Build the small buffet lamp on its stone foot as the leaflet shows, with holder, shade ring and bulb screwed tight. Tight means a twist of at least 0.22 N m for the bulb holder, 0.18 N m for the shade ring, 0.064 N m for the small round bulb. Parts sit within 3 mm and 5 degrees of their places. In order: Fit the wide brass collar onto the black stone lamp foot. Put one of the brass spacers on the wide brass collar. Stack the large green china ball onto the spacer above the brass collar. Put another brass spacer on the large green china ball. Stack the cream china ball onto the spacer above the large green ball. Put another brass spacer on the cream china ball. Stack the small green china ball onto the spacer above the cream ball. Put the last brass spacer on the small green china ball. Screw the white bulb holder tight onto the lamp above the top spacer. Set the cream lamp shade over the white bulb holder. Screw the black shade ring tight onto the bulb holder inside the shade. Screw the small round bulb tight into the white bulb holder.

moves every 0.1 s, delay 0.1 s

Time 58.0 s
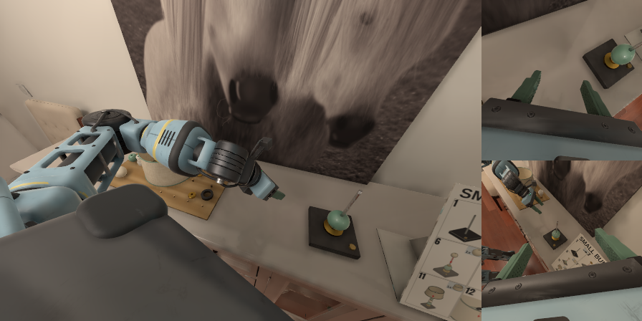C541 R601511259459556573571469563110e628548182 L520596331556576533551500414070e416552337 E535541

L454501529499496501500e451493476
L452500526499496501500
L451503521499496502500
L450503518500496501496
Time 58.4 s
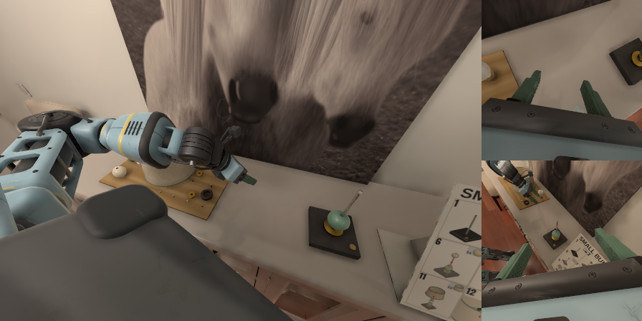C541 R601511259459556572571470563110e628548182 L500596344553578535556499417070e394548326 E535541

L449507514499496501500
L448510511499497502493
L448514506499497502500
L450517501499496501494
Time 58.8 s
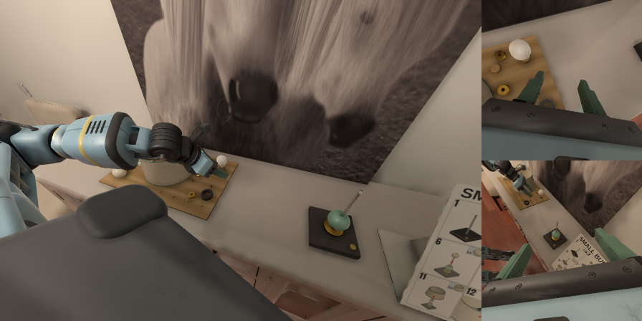C541 R601511259459556573571469563110e628548182 L478599350549579537560500420059e377547310 E535541

L453519491499496501500
L458521482499497502496
L470525482500497502500
L483527489e494501487
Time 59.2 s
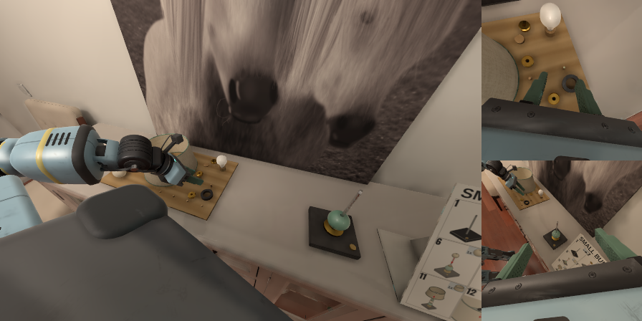C541 R601511259459556573571469563110e628548182 L457607346546581538564500423049e366542292 E535541

L493524496
L499517501
L501510500
hold
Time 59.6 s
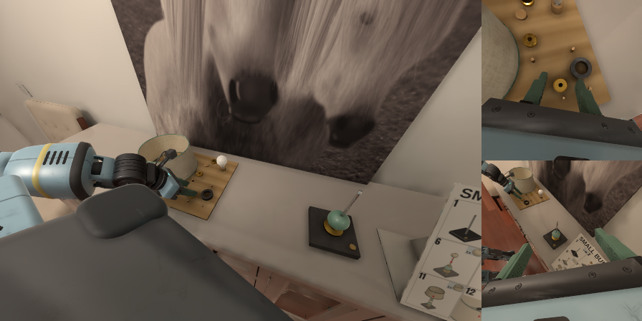C541 R601511259459556573571470563110e628548182 L453617344544581539566500424049e365543290 E535541

hold
hold
hold
L501503500
L501505500
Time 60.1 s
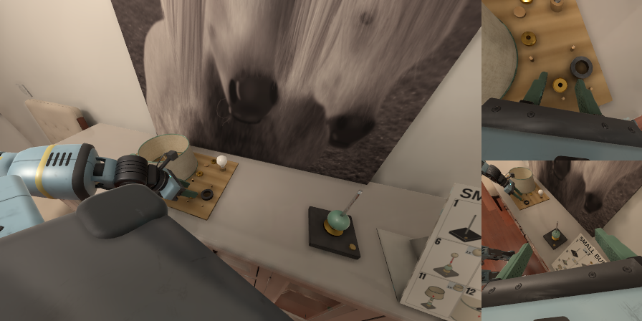C541 R601511259459556573571469563110e628548182 L453617344544581539566500425049e365543290 E535541

L501506500
L500506500
L500506500
L500505500
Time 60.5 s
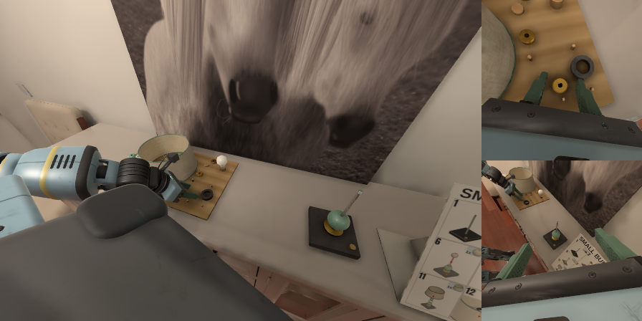C541 R601511259459556573571469563110e628548182 L453620344544581539566501425049e366544292 E535541

L500505500
L500506500
L500506500
L500506500
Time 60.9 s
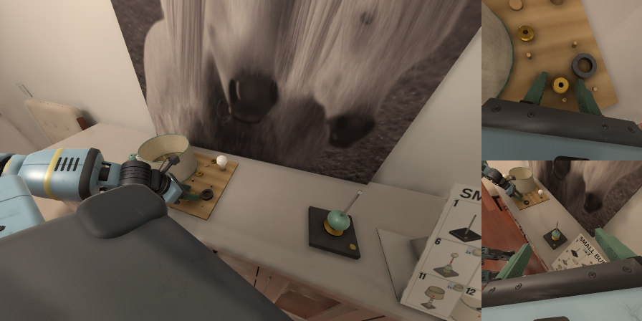C541 R601511259459556573571469563110e628548182 L454622344544581539566500424049e366544293 E535541

L500506500
L500500500
hold
hold
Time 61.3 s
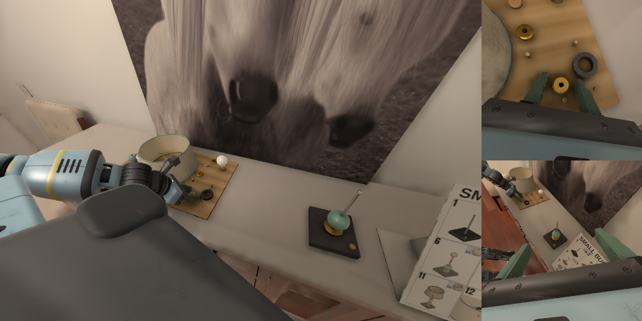C541 R601511259459556573571469563110e628548182 L454623344545581539566500425049e366545293 E535541

hold
hold
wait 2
L500499500500500500460
L500499500500500500460
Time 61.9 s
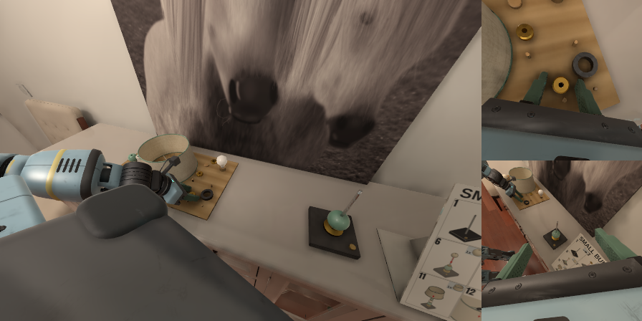C541 R601511259459556573571469563110e628548182 L454623344544581539566500424049e366545293 E535541

L500500500500499500460
L500500500500499500469
hold
hold
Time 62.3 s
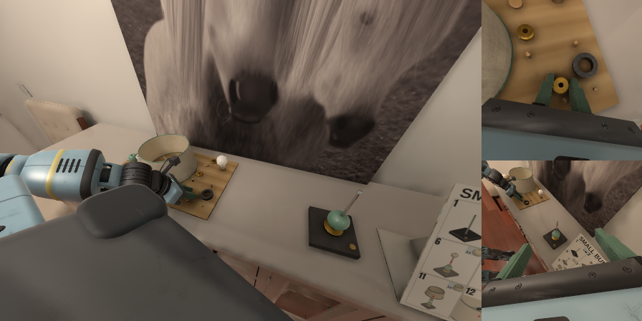C541 R601511259459556573571469563110e628548182 L454623344544581539566500425027e366545293 E535541

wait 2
L499488501
L501474504
L507464511500501500500
L517461517500502500500
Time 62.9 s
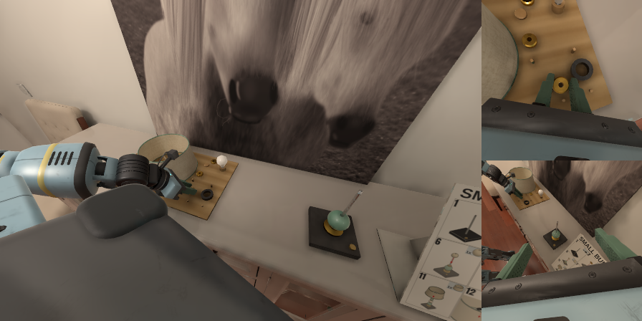C541 R601511259459556573571469563110e629548182 L454615345544581539566500425027e366543291 E535541

L532467515499503500500
L546476509500504500500
L552482502500504500500
L554484496500504500500
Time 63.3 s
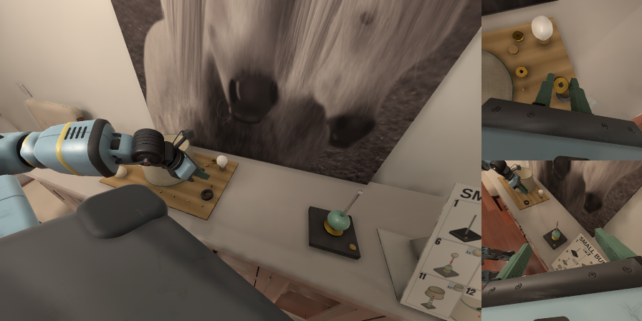C541 R601511259460556573571469563110e628548182 L470603350546581536562500422027e371545302 E535541

L553485490501504500500
L552485486501503499500
L551485481500503499500e542501536
L549486478500504500500e547498534
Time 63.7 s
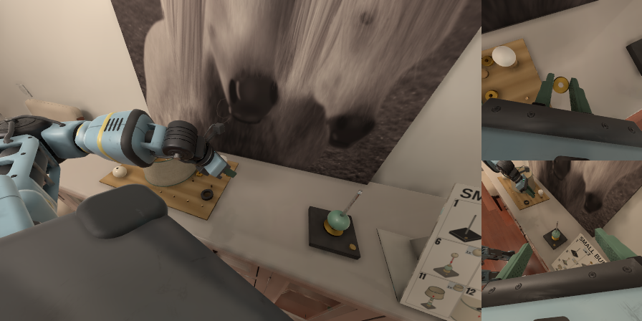C541 R601511259460556573571469563110e629548182 L493596346548581534558500419027e387549320 E535541

L547485475500504500500e548498530
L546486471500504500500e551498527
L543483468500504500500
L541484466499505500500
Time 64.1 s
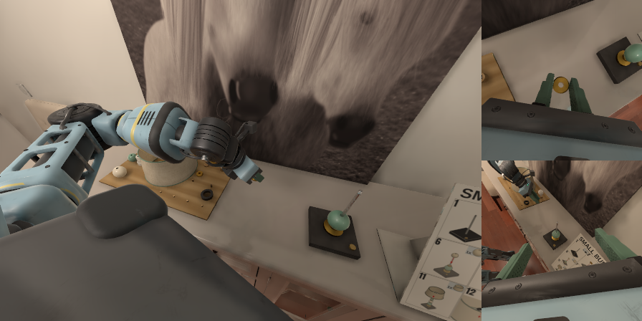C541 R601511259460556573571469563110e628548182 L513589334550581532553500415027e408547334 E535541

L542482466500505499500
L542482467500505500500e557488510
L544481471500505500500e558485505
L547481476500504500500e557486501
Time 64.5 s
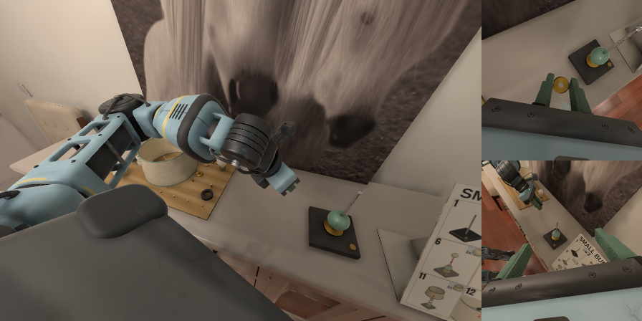C541 R601511259460556573571469563110e628548182 L532582320552581528547500412027e432544341 E535541

L548483480500504500500e554489497
L548483482500505499500e551489493
L543485485500504499500
L537487488500503500500
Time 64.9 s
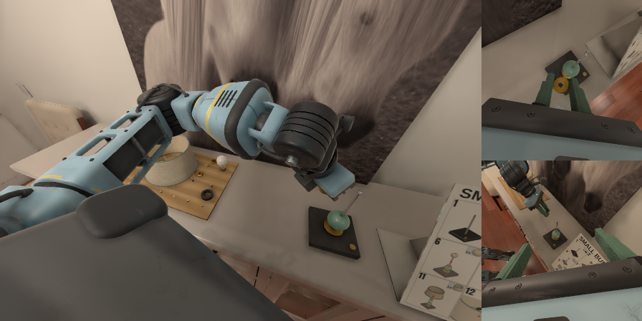C541 R601511259459556573571470563110e628548182 L552574311553581524541500409027e456539340 E535541

L527489491500503500500
L517494494
L508497497
hold
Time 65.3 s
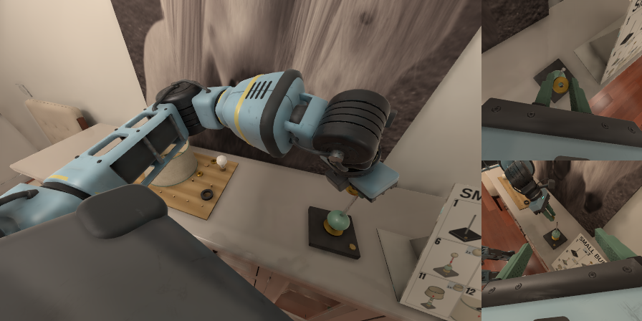C541 R601511259459556573571469563110e628548182 L563571308554581523538500408027e468536337 E535541

hold
L500500501
L502500501
L509501504
L516502507
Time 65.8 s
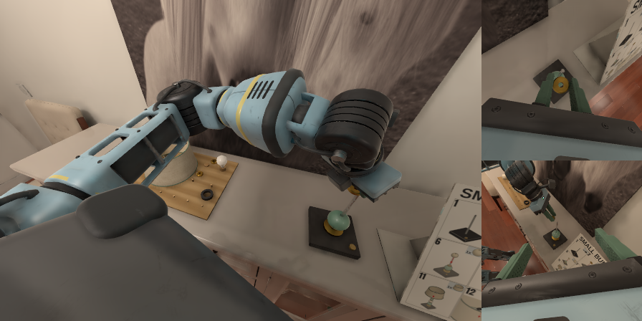C541 R601511259459556573571469563110e628548182 L563570308554581523538500408027e469536336 E535541

L516504507
L512506505
L506504502
hold
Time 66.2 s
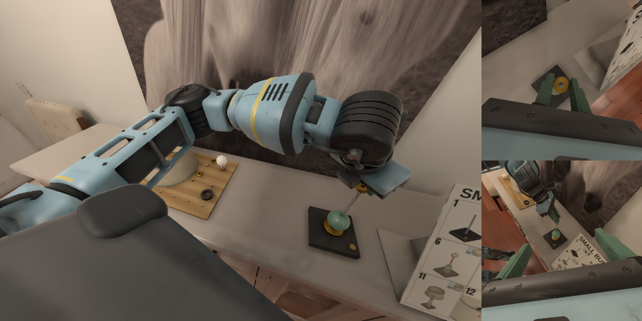C541 R601511259459556573571470563110e628548182 L569572311554581523538500408027e472538335 E535541

hold
L500500500
hold
L500501500
L500502500
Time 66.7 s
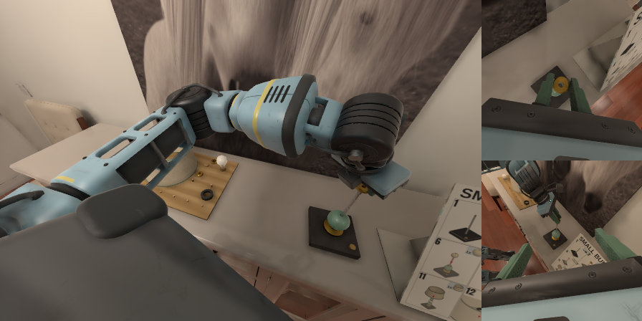C541 R601511259459556573571469563110e628548182 L570573311554581523538500408027e473538335 E535541

L500504500
L500505500
L500505500
L500505500
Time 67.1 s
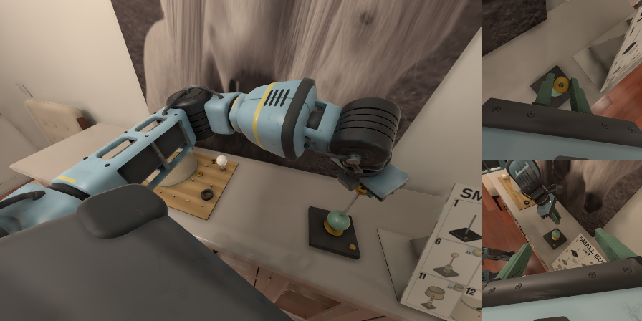C541 R601511259459556573571469563110e628548182 L570574311554581523538500408027e473539335 E535541

L500505500
L500505500
L500505500
L500505500
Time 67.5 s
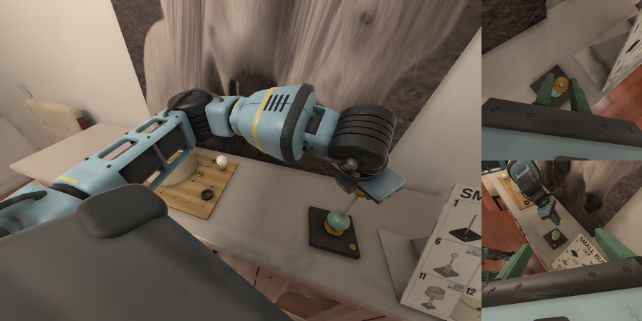C541 R601511259459556573571469563110e628548182 L570577311554581523538500408027e473540335 E535541

L500503500
hold
hold
L500509500
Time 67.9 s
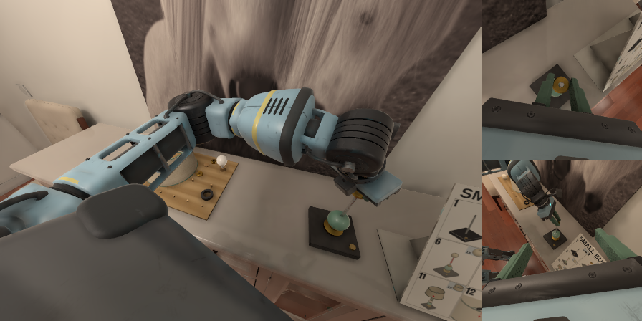C541 R601511259459556573571469563110e628548182 L570578311554581523538500408027e473541335 E535541

L500520500e499508501
L500530500e499513501
L500535501
L500535501
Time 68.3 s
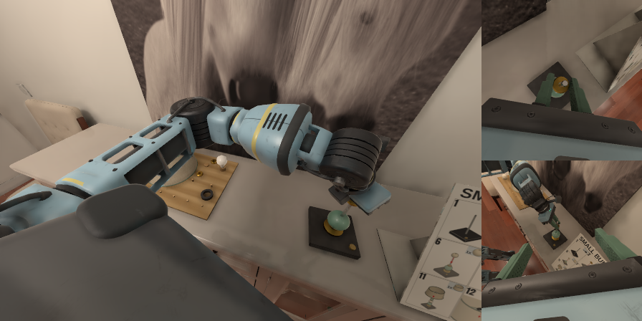C541 R601511259459556573571469563110e628548182 L570587311554581523538500408027e472544336 E535541

L500529501
L500522501
L500515501
L500509501
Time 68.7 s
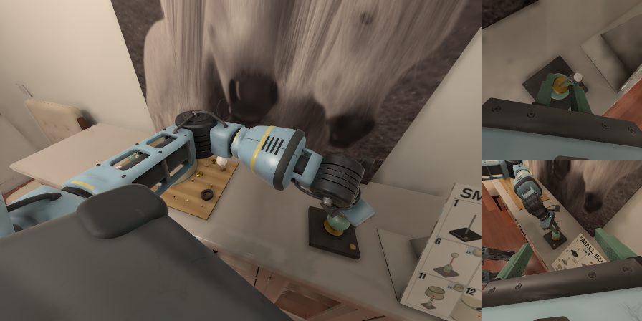C541 R601511259459556573571469563110e628548182 L570599311554581522538500408027e472552335 E535541

L500505501
L500503501
hold
hold
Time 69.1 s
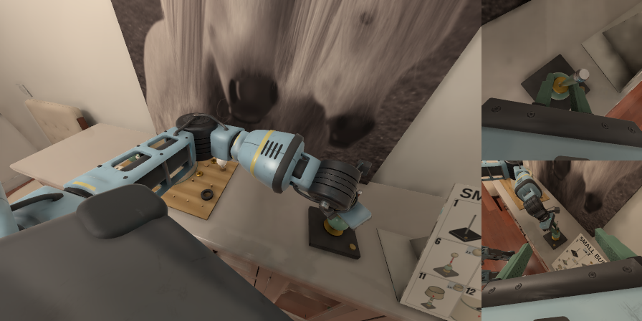C541 R601511259459556573571469563110e628548182 L570601311554581522538500408027e472553335 E535541

hold
L501500501500500500516
hold
hold
L500500499
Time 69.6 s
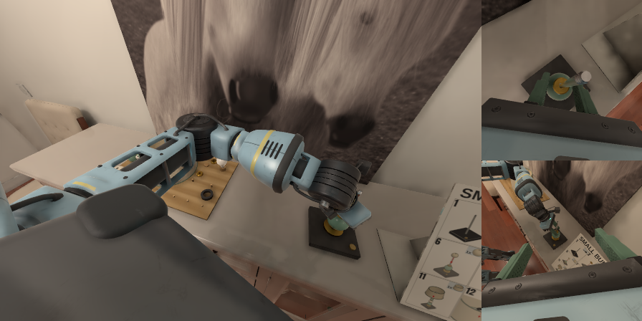C541 R601511259459556573571469563110e628548182 L570601311554581522538500408043e472553335 E535541

hold
hold
hold
L492491497
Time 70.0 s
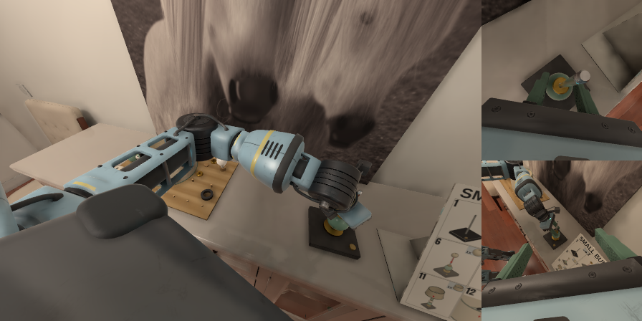C541 R601511259459556573571469563110e628548182 L570601311554581522538500408043e472553335 E535541

L482481494500499500500
L469476496500497500500e480483508
L458478501500494500500
L451485509501490500500
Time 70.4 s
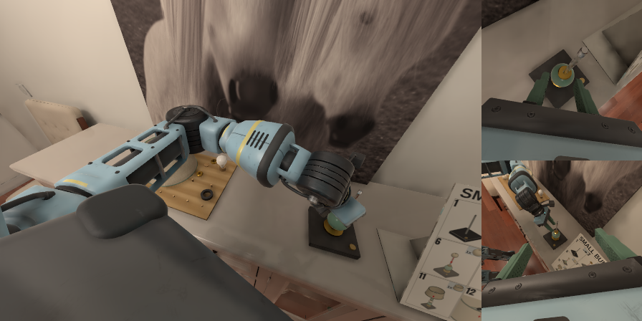C541 R601511259459556573571469563110e628548182 L560593309554581524541500409043e467549337 E535541

L448493516501486500500
L447497522500485500500e456496506
L447498526500484500500e454496504
L450498531501483500500e453497502
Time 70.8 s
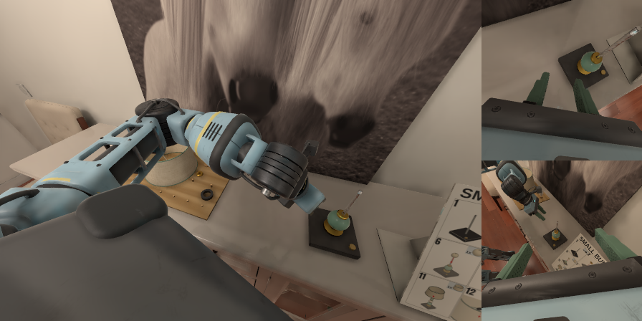C541 R601511259459556573571469563110e628548182 L538589317548580535558500419043e450547341 E535541

L454499535501483500500e454499499
L456497540500483500500e453498495
L458499541500485501500e455500493
L458499541501486501500e456500490
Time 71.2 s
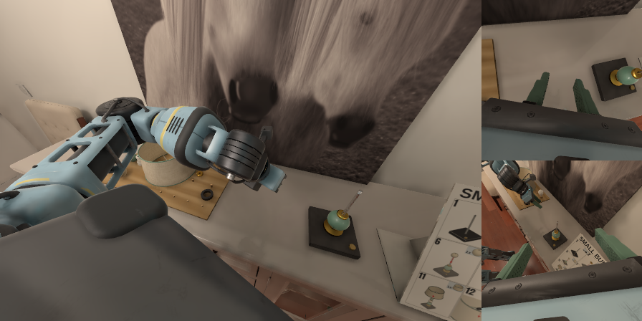C541 R601511259459556573571469563110e628548182 L518589333538580547577501436043e429546340 E535541

L456500539501486500500e455500487
L454499535501486499500e455499484
L452501532500487500500e456501481
L451499530501488500500e457500478
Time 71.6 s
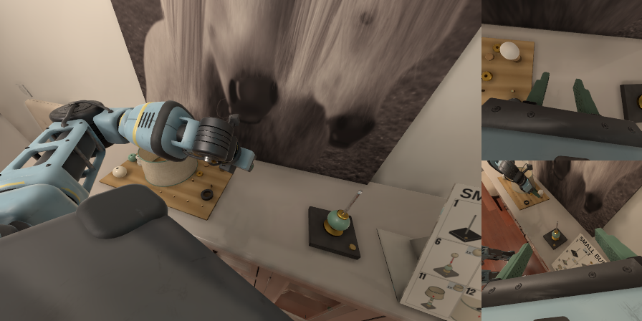C541 R601511259459556573571470563110e628548182 L498589349528579554588501453043e409546335 E535541

L449500527501489500500
L448501523500489500500
L446499520500489500500
L445500516501489500500
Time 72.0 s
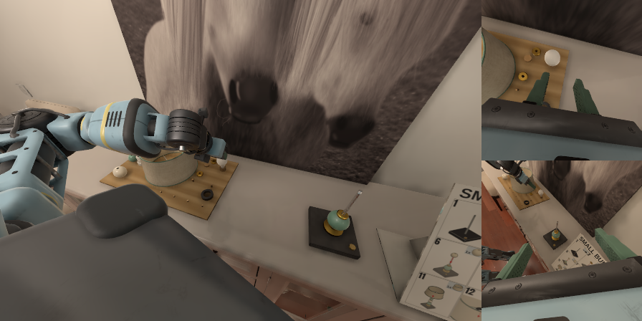C541 R601511259459556573571469563110e628548182 L476589360518579559595501469043e391546324 E535541

L444501513501488500500
L443500510501488500500
L443500507500488500500e471499462
L443500503500488500500e473501459
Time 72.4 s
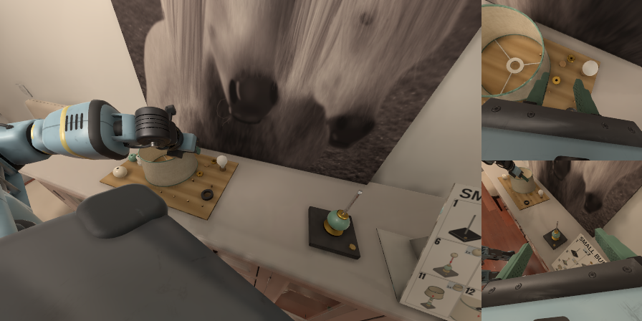C541 R601511259459556573571469563110e628548182 L451589365508578562599501486043e375545308 E535541

L443500500501487500500e476500458
L443500497501487500500e480500458
L443500494500486500500
L443501492500485500500
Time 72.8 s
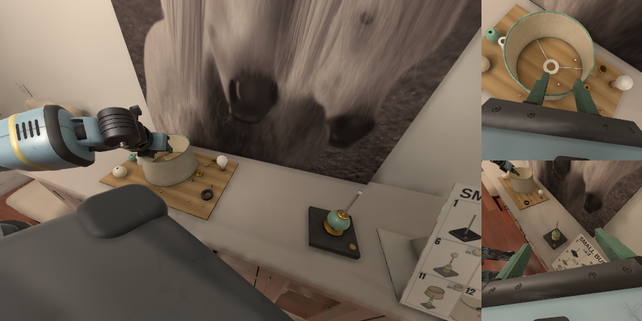C541 R601511259459556573571469563110e629548182 L426588365496578563600501505043e365546289 E535541

L442501492501484500500
L441500496501483500500e492501465
L442500501501483500500e495502473
L443503507500484500500e498501484
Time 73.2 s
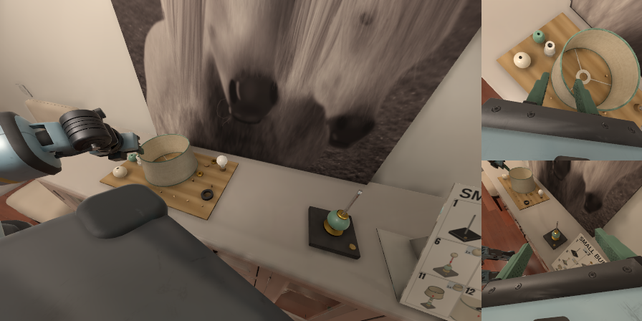C541 R601511259459556573571469563110e628548182 L400588362481577561596501529043e360545272 E535541

L446507512500485500518e499500493
L453520513501487500500e500502499
L461533512501489500523e500503503
L473537510500493500500e501504507
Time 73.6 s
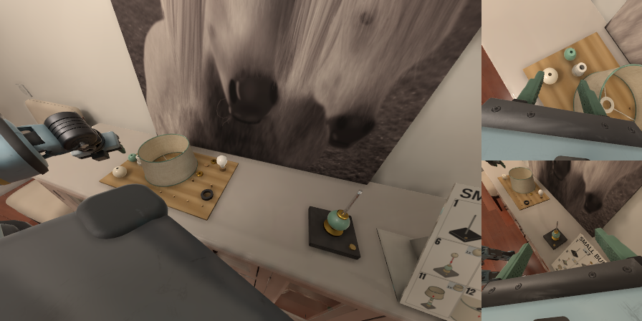C541 R601511259459556573571470563110e628548182 L378595367469577556587500549067e359546268 E535541

L483535508500496500500
L491528506
L496518504
L499509502
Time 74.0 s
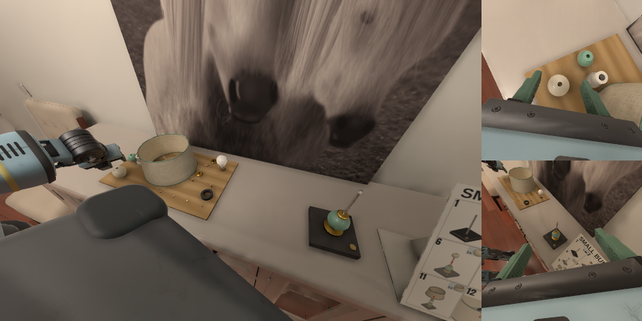C541 R601511259460556573571469563110e628547182 L371608370466577554585500553068e359547271 E535541

hold
L500500500
hold
L500502500
L500508501
L500515502
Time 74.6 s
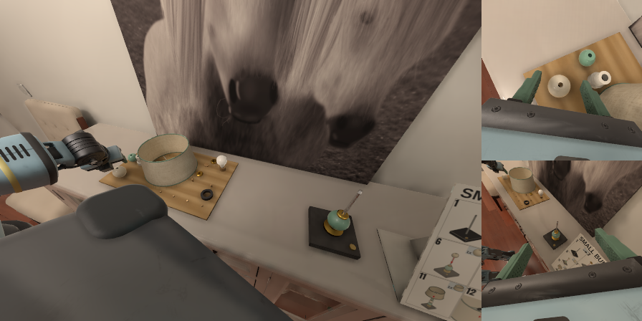C541 R601511259459556573571469563110e628548182 L371609370466577554585500553068e360547272 E535541

L500520501500499500500
L500521501
L500517501
L500512500
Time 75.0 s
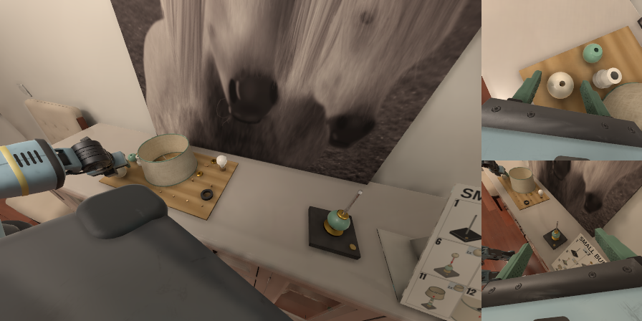C541 R601511259459556573571469563110e628548182 L371617370466577554584500554068e360547275 E535541

L500506500
hold
hold
L500500500500500500460
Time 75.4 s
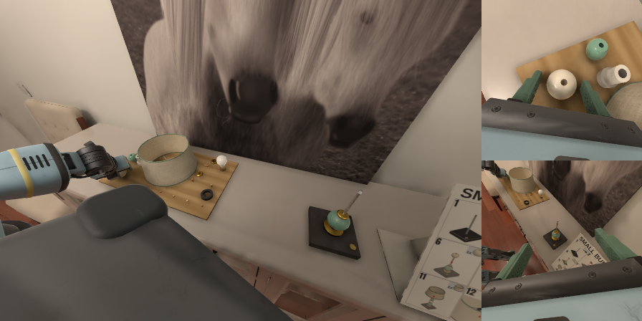C541 R601511259459556573571469563110e628548182 L371621370466577554584500554068e360548276 E535541

L500500500500500500460
L500500500500500500460
L500500500500500500460
L500500500500500500490
